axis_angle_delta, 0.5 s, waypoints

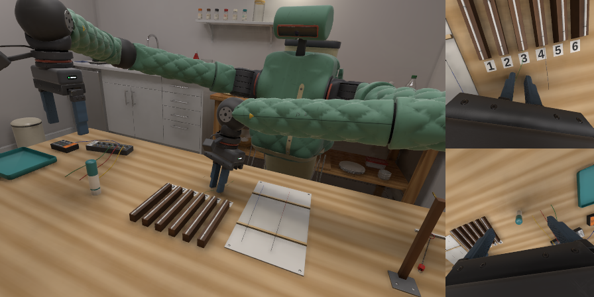R 874 -294 202, 0 0 -100, 0 -100 0, 110. L 641 -26 20, 18 -6 -98, -29 -96 1, 20. Camera 1138 262 382, -80 -45 -39, -51 86 7

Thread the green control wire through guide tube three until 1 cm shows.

right position: 0.0 0.0 0.0; rotation: -0.81 -0.57 -0.15 0.1
left position: 1.7 0.1 -0.3; rotation: -0.58 -0.74 -0.33 21.7; gripper: 1.2
